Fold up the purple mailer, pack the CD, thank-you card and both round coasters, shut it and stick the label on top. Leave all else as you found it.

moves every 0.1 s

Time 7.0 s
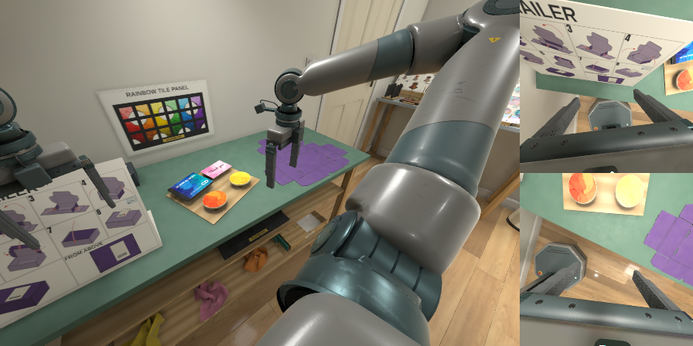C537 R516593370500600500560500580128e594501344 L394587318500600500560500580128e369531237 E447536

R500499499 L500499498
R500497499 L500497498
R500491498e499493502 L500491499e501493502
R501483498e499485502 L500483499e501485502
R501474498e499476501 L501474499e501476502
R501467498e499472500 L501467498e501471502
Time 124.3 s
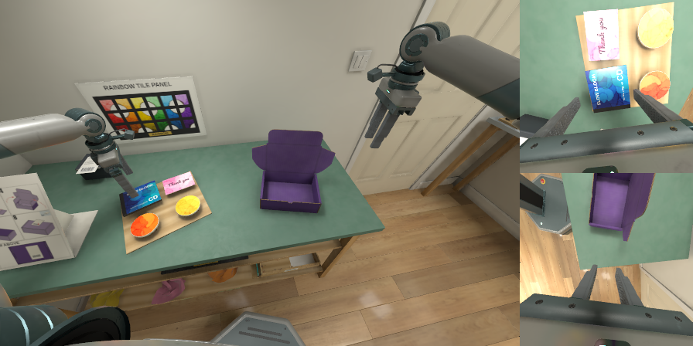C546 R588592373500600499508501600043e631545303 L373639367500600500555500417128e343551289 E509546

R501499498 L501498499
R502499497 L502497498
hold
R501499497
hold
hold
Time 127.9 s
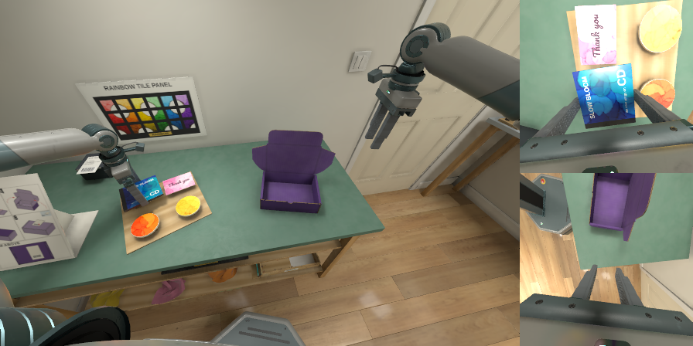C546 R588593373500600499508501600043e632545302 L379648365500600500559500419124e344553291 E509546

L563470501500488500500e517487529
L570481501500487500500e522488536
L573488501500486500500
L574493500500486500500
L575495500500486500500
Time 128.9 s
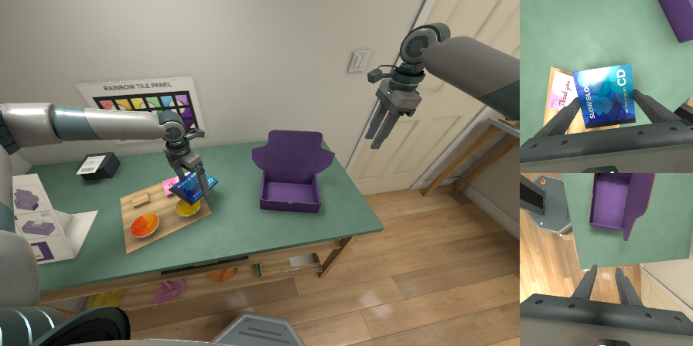C546 R588593373500600499508501600043e632545302 L436641367500600500585500447124e366547320 E509546

L575496500500487500500e554495542
L574496500500487500500e557496540
L574497501500486499500e559497537
L574497501500486499500
L575498501500486499500
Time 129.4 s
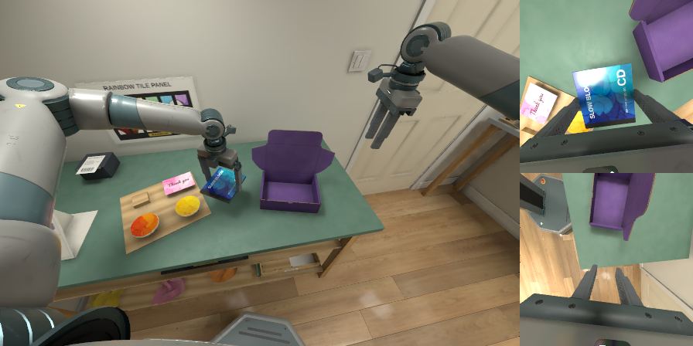C546 R588592373500600499508501600043e631545302 L465640368500600500593500464124e388545336 E509546

L574498501500486499500
L574498502501486500500
L574499502501486500500e568504522
L575500502501486499500e571505519
L574501502501487499500e570507515
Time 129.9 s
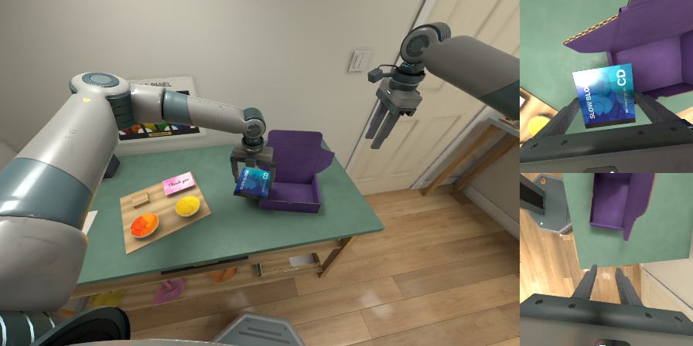C546 R588593373500600499508501600043e631545302 L491640369499600500598501481124e414546346 E509546

L574502503500489499500e570508511
L573503504501491499500e573511508
L573503505e572513504
L570503504501497499500e569512500
L550502503
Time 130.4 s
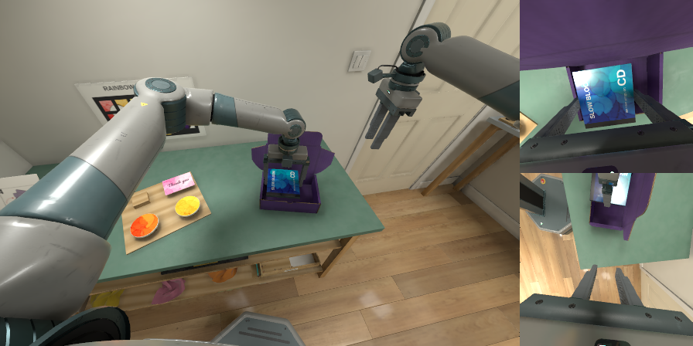C546 R588593373500600499508501600043e631545302 L522642371500600499600500492124e441550349 E509546

L528501501
hold
hold
hold
hold
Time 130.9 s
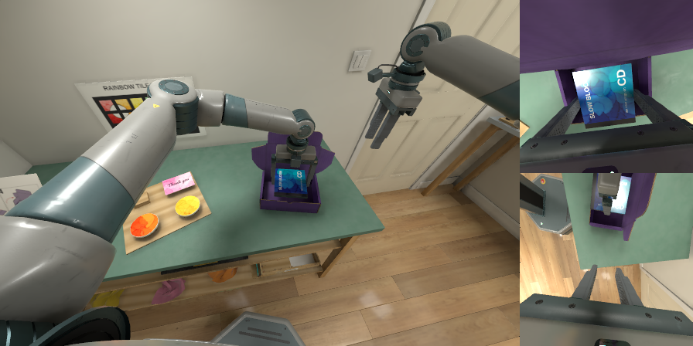C546 R588592373500600499508501600043e631545302 L527642372501600500600500492124e448551349 E509546

hold
hold
hold
L498499499
hold
hold
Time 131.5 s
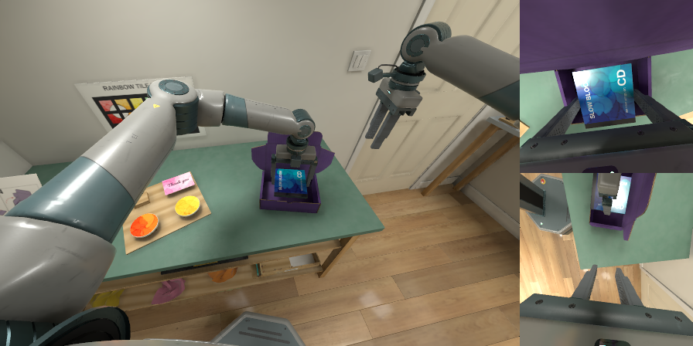C546 R588592373500600499508501600043e631545302 L527642372500600500600500492124e448551349 E509546

hold
L499506504
L500514507500501500500
L500527507
L500536504
L499542502
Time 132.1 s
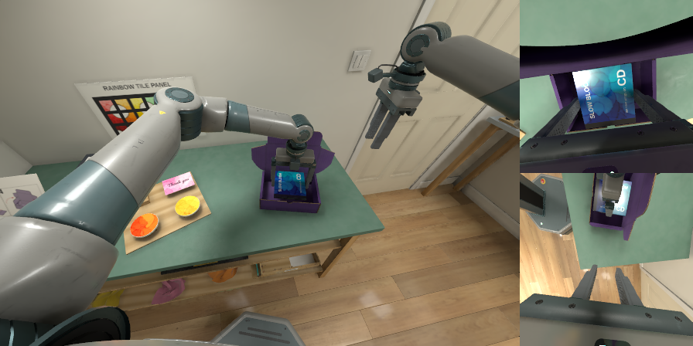C546 R588593373500600499508501600043e631545302 L527649374500600500600500492124e450556349 E509546

L499542501e511529498
L499536501e508524497
L499527501
L499515501
hold
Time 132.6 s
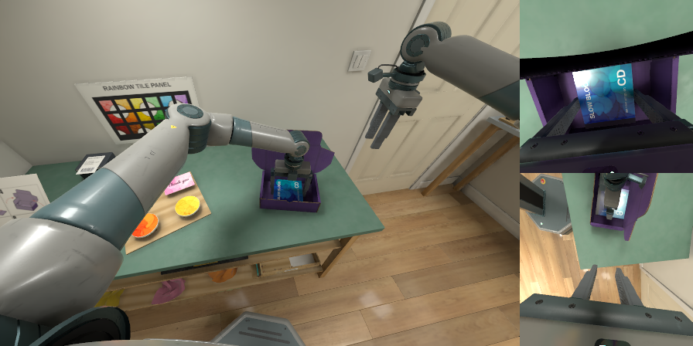C546 R588593373500600499508501600043e631545302 L527663374500600500600500492124e452565348 E509546

hold
L499500499500500500510
hold
hold
hold
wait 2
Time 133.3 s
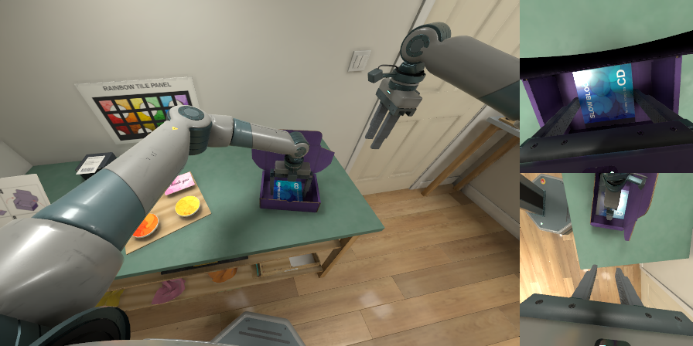C546 R588593373500600499508501600043e631545302 L527664374500600500600500492128e452565348 E509546

L499477499500502500500
L499455499500504500500
L499436498500507500500e493461503
L495433496500510500500
L478443497500513500500
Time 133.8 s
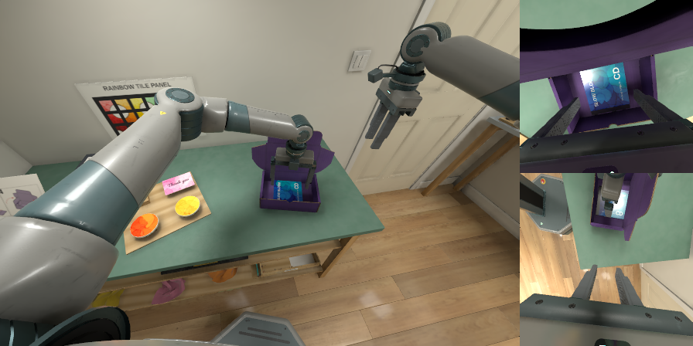C546 R588593373500600499508501600043e631545302 L527646374500600500599500484128e449555349 E509546

L458459500500515500497
L441476503500515500500
L433487505500515500500e441491499
L430495506499515500500e441493496
L429498506499515500497
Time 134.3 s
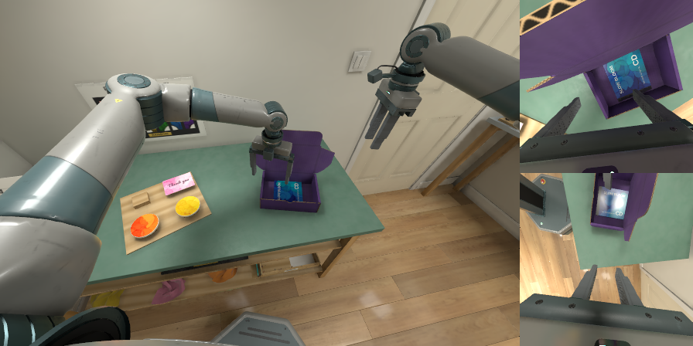C546 R588593373500600499508501600043e631545302 L505638376501600500593500464122e429548349 E509546

L429500507499515500500
L428500507500515501500
L428501507500515501500
L428501507500514501500e447500484
L428502507500514500500
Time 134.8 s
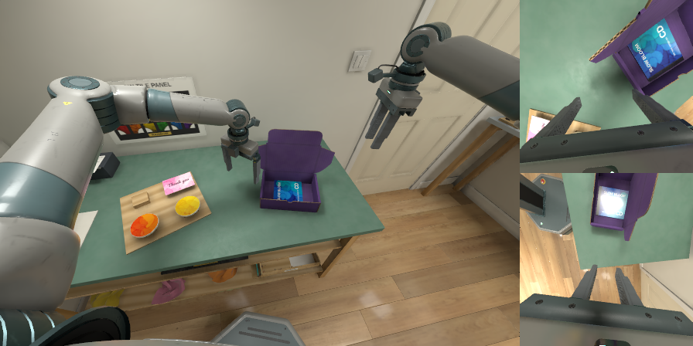C546 R588593373500600499508501600043e631545302 L479638378500600500585500447122e405547343 E509546

L429501508500514500496
L429501507500515500500
L429501507500515501500e454504477
L429501507500515501500e457501476
L429501507500515501500e459502475
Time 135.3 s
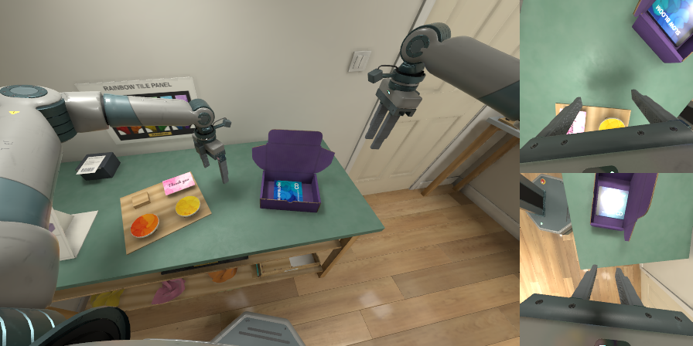C546 R588593373500600499508501600043e632545302 L449639382500600500571500429118e384548334 E509546

L429501507500515500500e462502475
L429501507500515500496
L429501507500514500500
L429501507500514501500
L429501507500513501500
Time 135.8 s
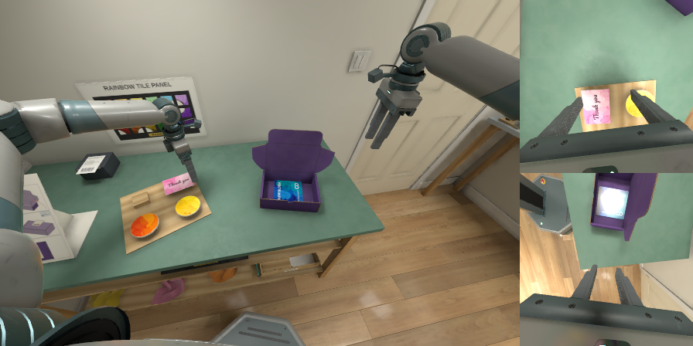C546 R588593373500600499508501600043e632545302 L421640385501600500555499417114e369549323 E509546

L433501507500511501500e478504480
L451501504e485500485
L472500502501503501497e493499493
L490499500501501500497
hold
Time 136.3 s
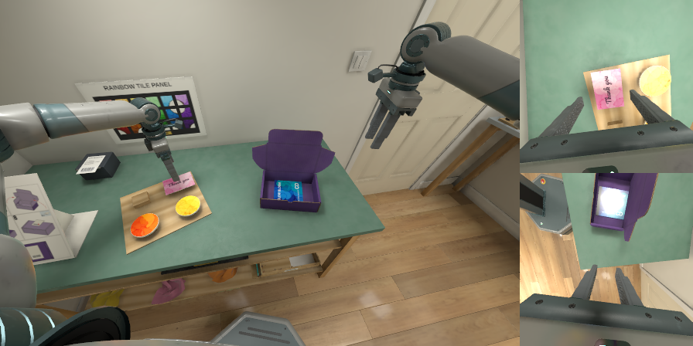C546 R588592373500600499508501600043e632545302 L406640387501600500549500413111e362550317 E509546

hold
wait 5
L502498499
hold
hold
hold
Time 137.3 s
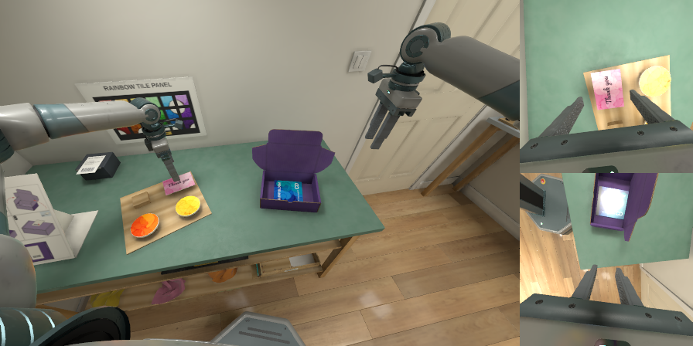C546 R588593373500600499508501600043e632545302 L406640387501600500549500413111e362550317 E509546

hold
L500512498500500501500
L500525496
L499537494
L499539494
L500533496
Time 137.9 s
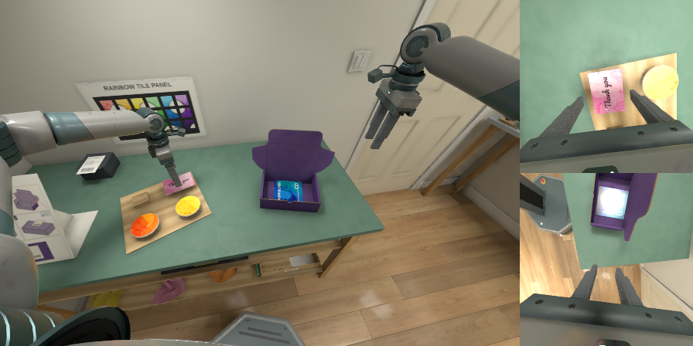C546 R588593373500600499508501600043e632545302 L406650386500600500549500413111e363554318 E509546

L500525497500500500500
L500519498
L500516498
hold
L500505499
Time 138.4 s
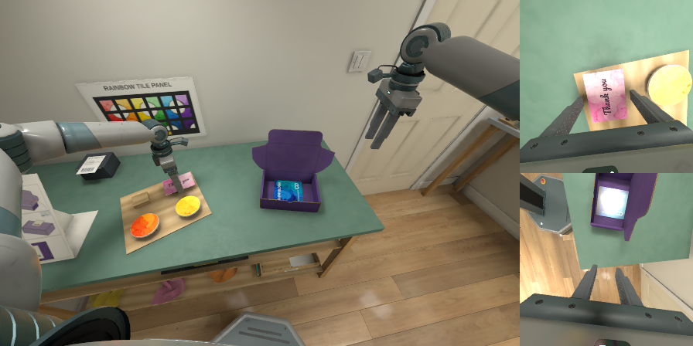C546 R588593373500600499508501600043e632545302 L406659385500600500549500413111e364558319 E509546

hold
hold
hold
L501499499500500500472
hold
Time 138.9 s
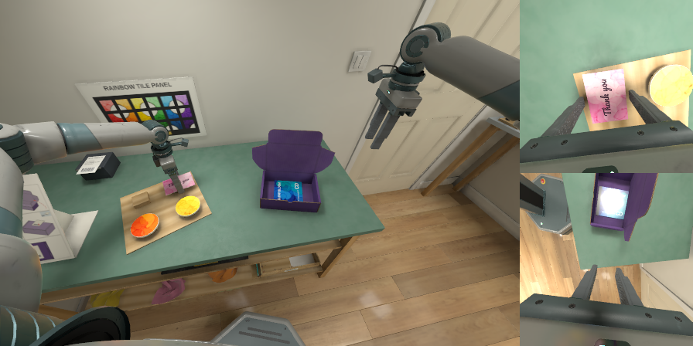C546 R588593373500600499508501600043e632545302 L406659386500600500549500413106e364558319 E509546

hold
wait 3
L507479497500500500490e502488503
L515461496500498500500
L531453493500493500500
L545458490500488500500
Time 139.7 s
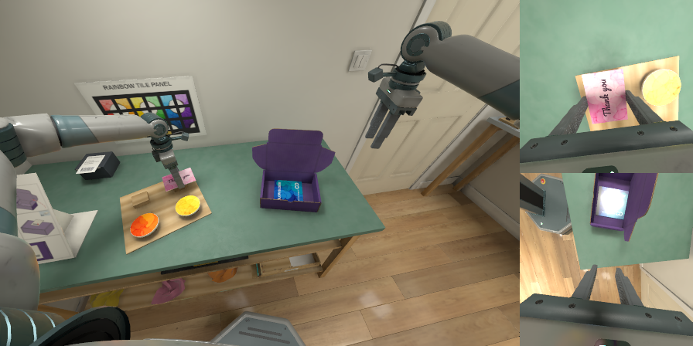C546 R588592373500600499508501600043e632544302 L410650385500600500551500414089e364553318 E509546

L557470487500484500500
L564480487500483500500e526491523
L567487486500482500500e532492526
L568492485499482500500e537494529
L568494485500481500500e538496528
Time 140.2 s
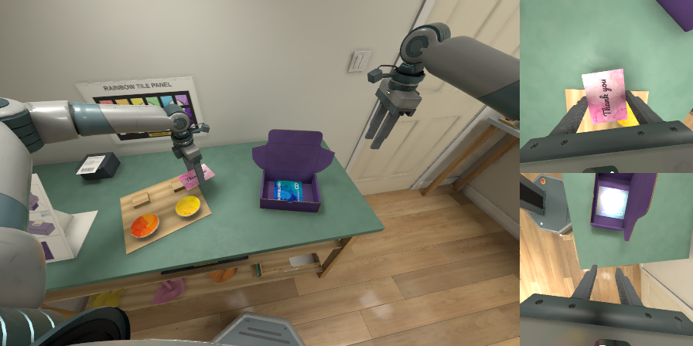C546 R588593373500600499508501600043e632545302 L431643381499600500567501426089e373549326 E509546

L568495485500481500500e541496528
L568496485500481500500
L569496485500482499500
L569496486500482499500
L569496486500482499500
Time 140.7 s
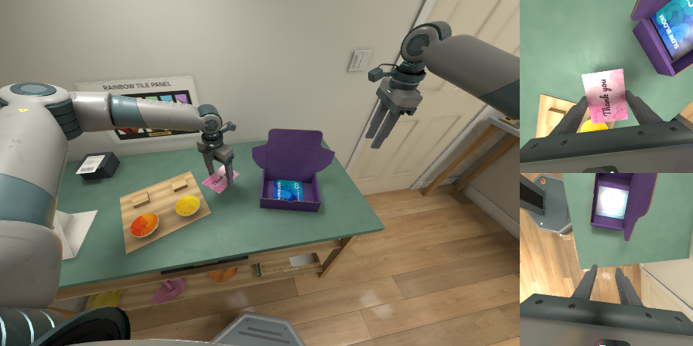C546 R588592373500600499508501600043e631544302 L458641376499600500584501445089e389548337 E509546

L569497487500481500500e555500524
L569498489500481500500e557500522
L570499491500481500500e562502521
L570500493500481499500e563504518
L570500494500482499500
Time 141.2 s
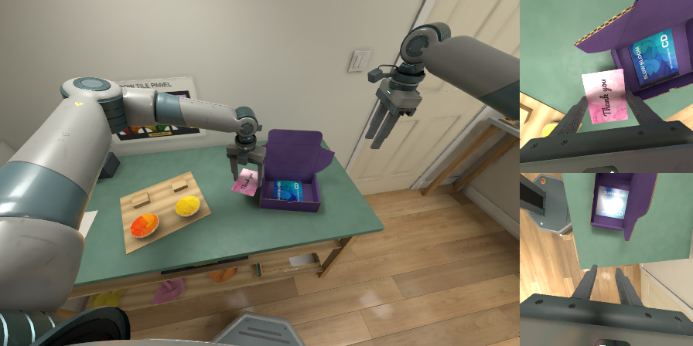C546 R588593373500600499508501600043e631545302 L488641372499600499596501471089e411548346 E509546

L569501496501482499500
L569502498501485499500
L569503500501488500500e569509506
L569504502e570511503
L566504503e566511499
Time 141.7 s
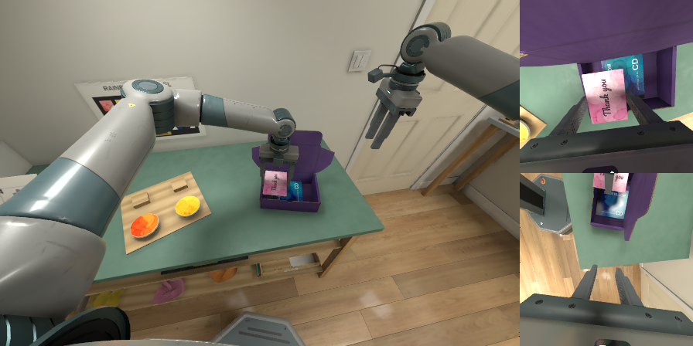C546 R588593373500600499508501600043e631545302 L515642372499600499600501490089e437551349 E509546

L548503501e548510498
Le527507498
L509499500
hold
L499499499500500499500
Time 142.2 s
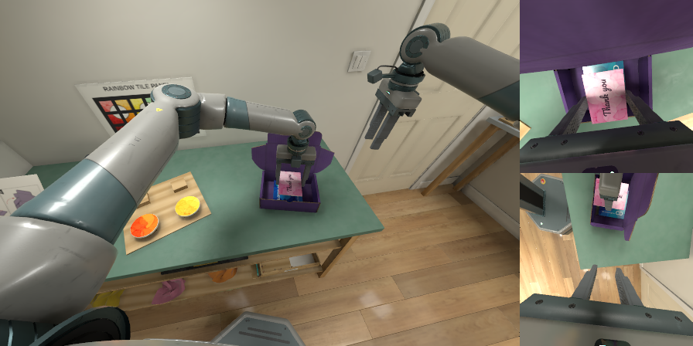C546 R588593373500600499508501600043e631545302 L527643372499600500600501491089e449553349 E509546

hold
L500501500
L499509504
L499520508
L499536507
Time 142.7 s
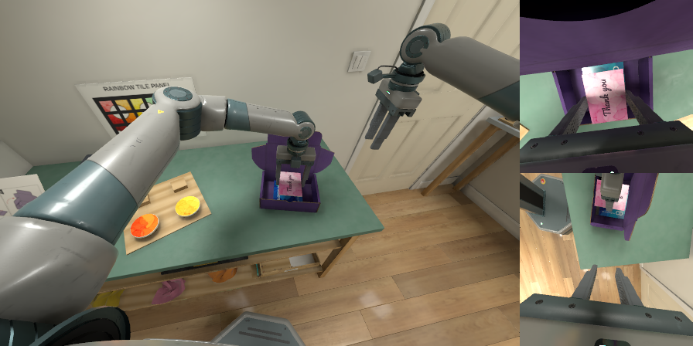C546 R588593373500600499508501600043e631545302 L528646373500600499600500491089e449555349 E509546

L499548504e510531497
L499546501
L499536500
L499521499
hold
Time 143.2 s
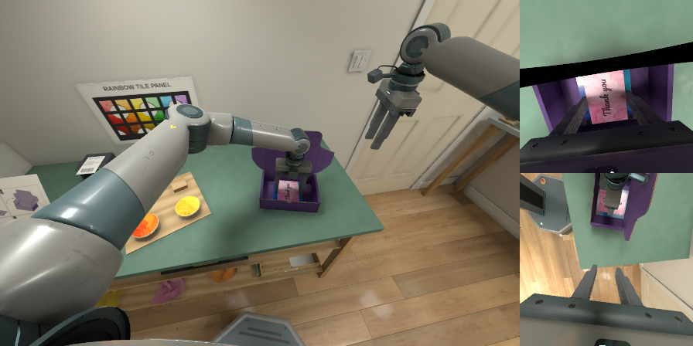C546 R588593373500600499508501600043e631545302 L528661375499600499600500491089e452565348 E509546

hold
L498501499500500500515
hold
hold
hold
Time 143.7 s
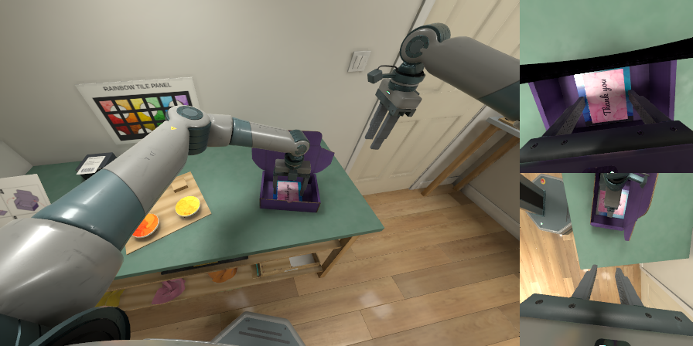C546 R588593373500600499508501600043e631545302 L528662375500600500600500491104e452565348 E509546

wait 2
L499478499
L498456498
Re498502502 L495437496e490461503
L487434492
L470447487
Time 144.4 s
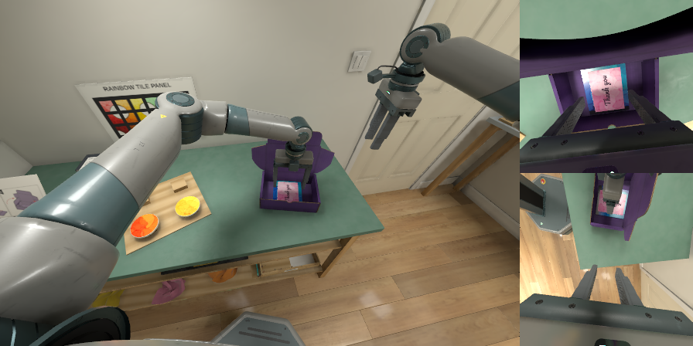C546 R588593373500600499508501600043e631545302 L526647374500600500600500491104e448556349 E509546

L452465483500500500503
L437482480
L430491479e433489496
L427496479e431490492
L427499479
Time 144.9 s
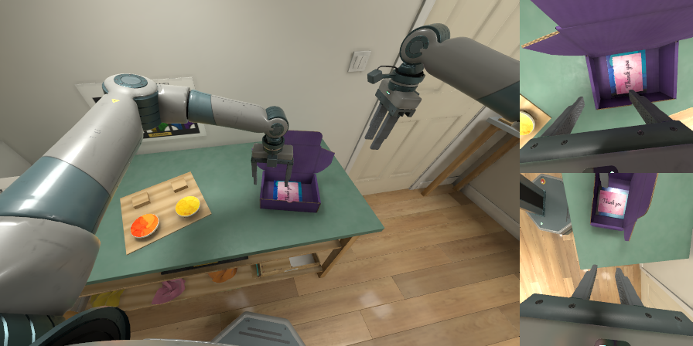C546 R588593373500600499508501600043e631545302 L505638367500600501600500491107e425547348 E509546

L427500478
L427500478499500501503
L427501479
L427500479e436499475
L428500479e436498471
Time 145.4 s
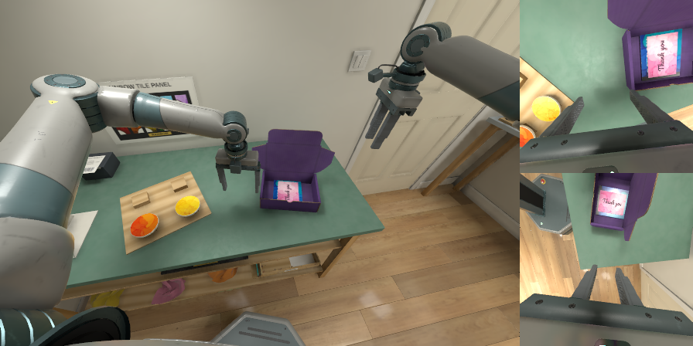C546 R588592373500600499508501600043e631545302 L479638360500600501600500491110e397546341 E509546

L428500479e437497467
L428501479
L428500479499500500503
L428500479
L429500479
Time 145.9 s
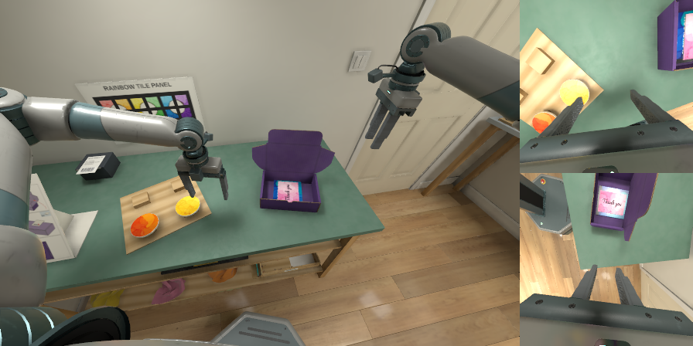C546 R588593373500600499508501600043e631545302 L448638352500600500600500491113e371546325 E509546

L429500479e445504447
L429500479
L429500479
L429500479500500501503
L429500478
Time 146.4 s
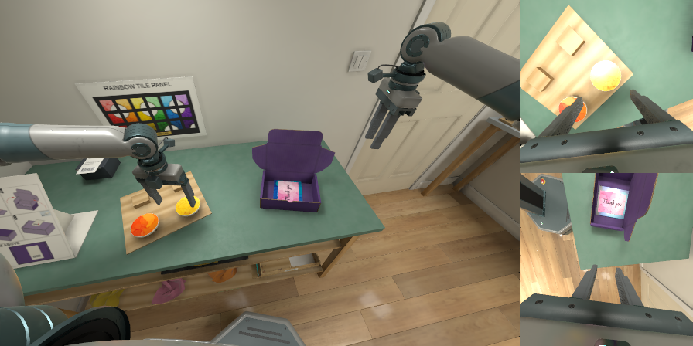C546 R588592373500600499508501600043e632545302 L420638344501600500600499491113e350548301 E509546

L429500479500500501505
L429500479
L433500480
L451500485
hold
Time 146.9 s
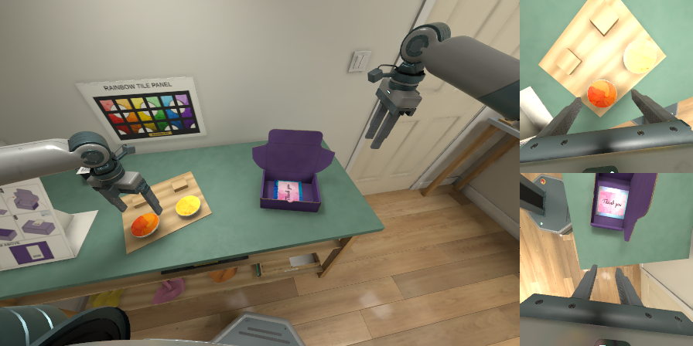C546 R588592373500600499508501600043e632545303 L396639337500600500600500491118e337554275 E509546

L489499496
hold
L500499499
hold
L501501498
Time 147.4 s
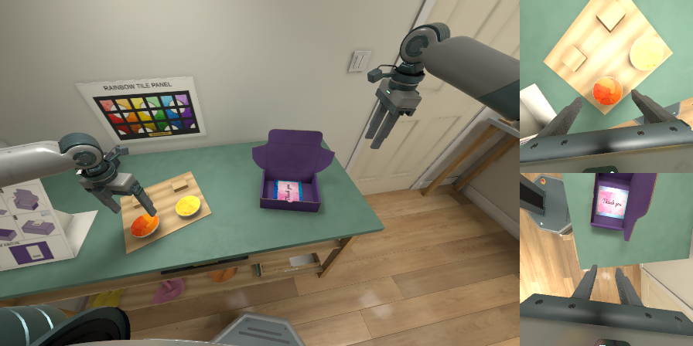C546 R588593373500600499508501600043e631545303 L391639336500600500600500491118e336554272 E509546

L501512497
L501525496
L501535494
L500538494
L500534495
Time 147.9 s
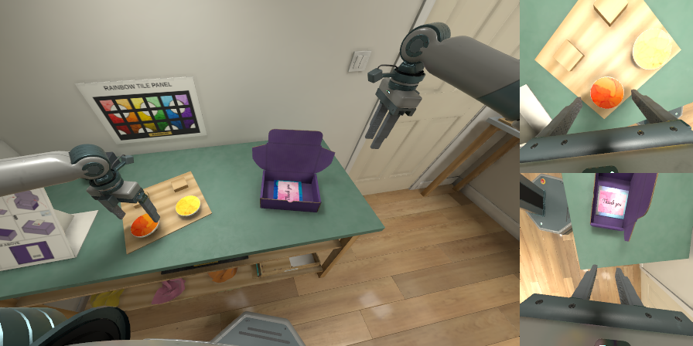C546 R588592373500600499508501600043e632545303 L391647335500600500600500491118e337555274 E509546

L500527497e502501510
L501521498e503500510
L501517498e503499510
L501512498
hold
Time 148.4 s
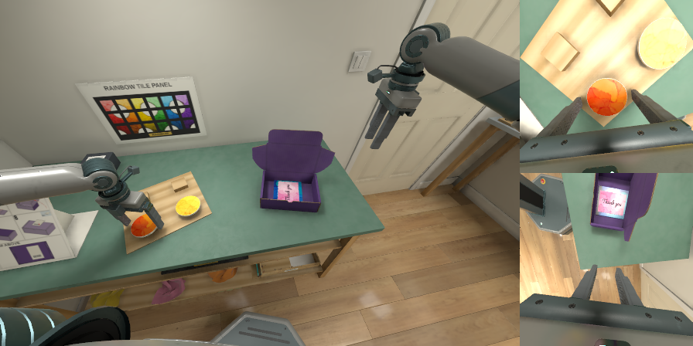C546 R588593373500600499508501600043e632545303 L391657334500600500600500491118e338556277 E509546

hold
hold
hold
L500499500500500500472
hold
hold
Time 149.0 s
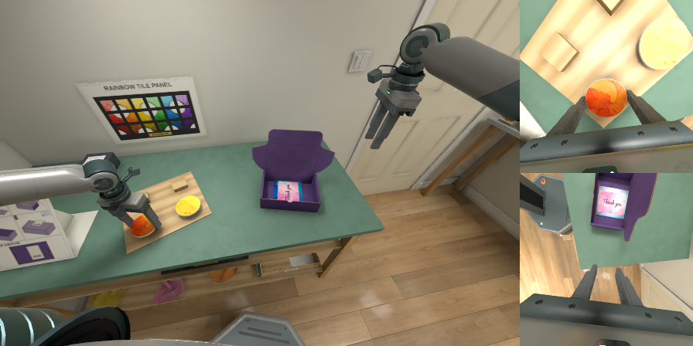C546 R588593373500600499508501600043e632545303 L391659334500600500600500491095e338556277 E509546

hold
L501498499
hold
L501498499500500500490
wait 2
L508479502
L517460505
L533453511
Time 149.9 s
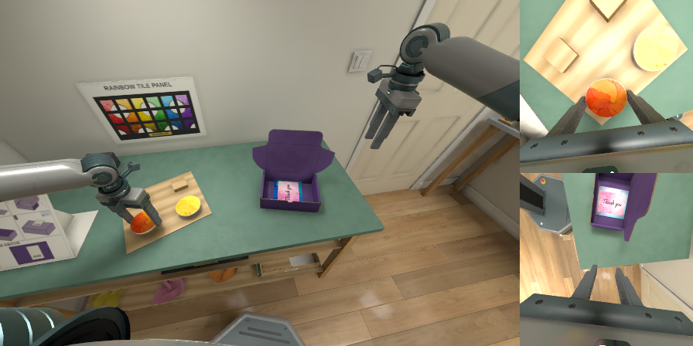C546 R588593373500600499508501600043e632545303 L394652335500600500600500491095e338555277 E509546

L548458516
L560471521e526484558
L566481523e533484566
L569489524e541485570
L570492524e545489568
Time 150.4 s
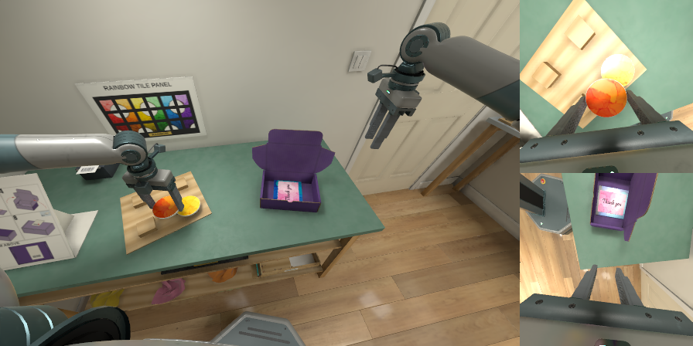C546 R588593373500600499508501600043e631545303 L417642344499600499600501491095e347550297 E509546

L570495523e550490566
L570496523
L570496524
L571496524
L571496525e562497551
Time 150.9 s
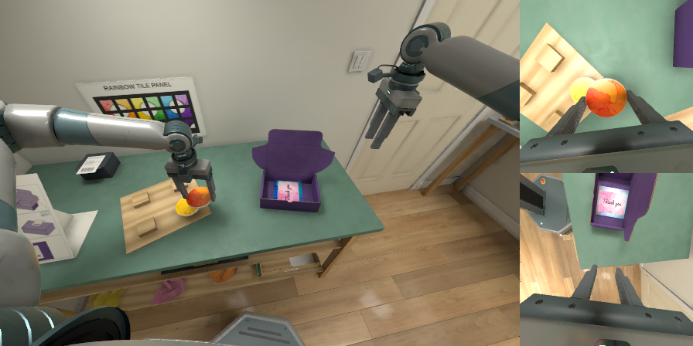C546 R588593373500600499508501600043e631545302 L444641354499600499600501491095e367547322 E509546

L570497525e562497546
L570496524e564498542
L570497523e566500538
L571497522e567501534
L572498521
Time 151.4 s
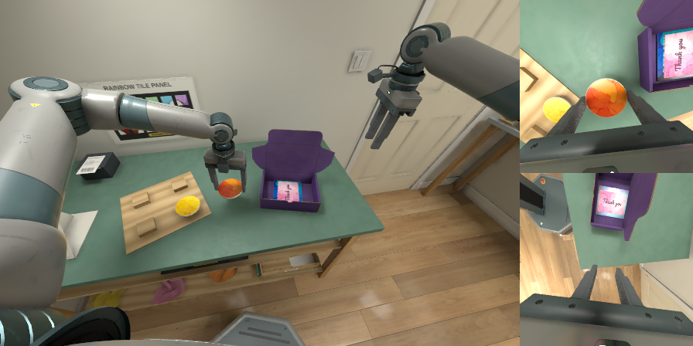C546 R588593373500600499508501600043e631545302 L472640364499600499600501491095e392546338 E509546

L572498519
L572499517
L572500515
L572501513e572508515
L573502510e572509511
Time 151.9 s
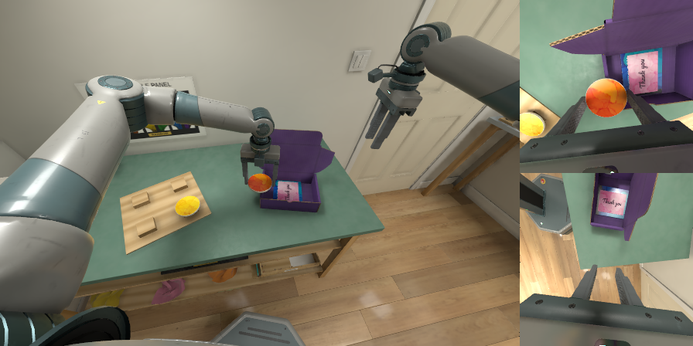C546 R588593373500600499508501600043e631545302 L500641371499600499600501491095e419548347 E509546

L573503509e573508507
L573504506
L569504505
L551502503
hold
